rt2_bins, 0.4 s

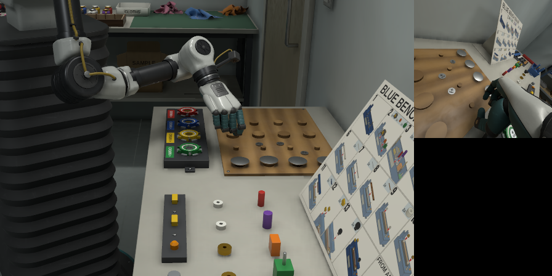R 305 -469 42, 10 -6 -99, -2 -100 5, 10, tips 18 29 106, 18 65 108, 7 43 74, -10 40 66, -21 39 59. Base. Camera -411 -1452 551, 50 77 -39, 84 -54 2

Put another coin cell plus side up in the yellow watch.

0 181 119 117 136 146 191 229 128 128 128 128 128 128 128 128 128 128 128 128 128 128 128 128 128 128
